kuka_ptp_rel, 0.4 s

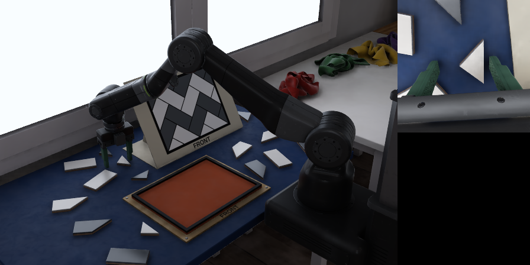R joints -25 69 49 0 63 38, 703 233 18, 0 0 -100, -21 -98 0, 73. Torso joints 492. Base. Camera -539 1053 903, 63 -61 -47, -70 -72 -1

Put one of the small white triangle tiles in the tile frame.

PTP_REL {A1 0.03, A2 0.13, A3 -0.27, A4 -0.04, A5 0.24, A6 -0.01}
GRIP(33.0)
